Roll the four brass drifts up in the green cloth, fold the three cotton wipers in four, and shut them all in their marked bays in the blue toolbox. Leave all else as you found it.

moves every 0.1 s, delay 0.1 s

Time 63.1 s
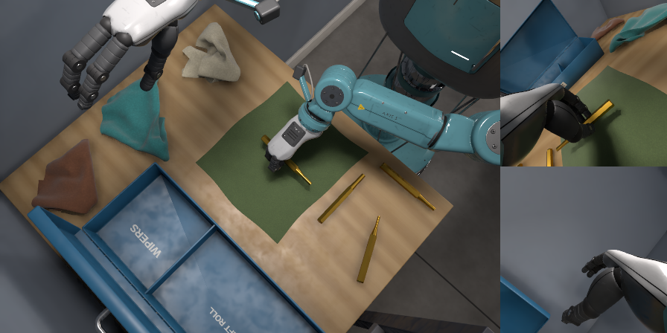C574 R465608303453574452448433447080t515499624i521594625m504595625e514612407 L520719323502600501572498570011t515467624i522441625m504441625e606667312

L499517513e497508510
L499513505e499506506
L500508501e500503502
hold
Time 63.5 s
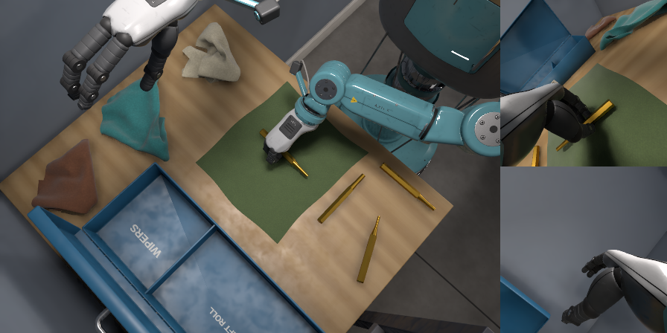C574 R465609303454574452448433447080t515499624i521594625m504595625e514612407 L520725326502600501572498570011t515467624i522441625m504441625e605669315

hold
L500499500m501507496
L500499500500499500500
L499500500
L499501500500499501500
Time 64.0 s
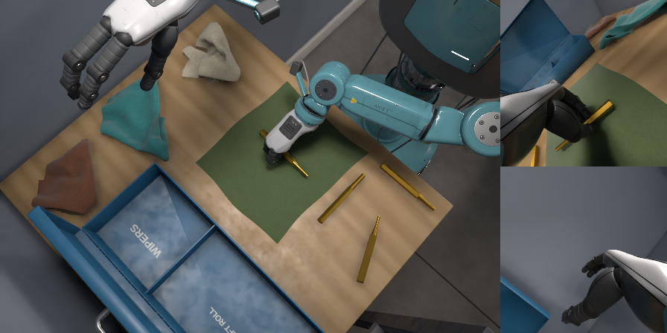C574 R465608303453574452448433447080t515499624i521594625m504595625e514612407 L520725326502600501571498570011t515467624i522442625m504441625e605669316

L499502500
hold
L500501500
L500502500
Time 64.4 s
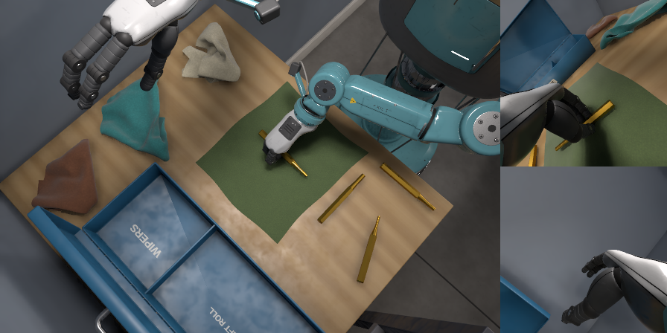C574 R465608303454574452448433447080t515499624i521594625m504595625e514612407 L520726326501600501571499571011t515467624i522442625m504441624e605670316

hold
L500501500
L500501500
L500501500
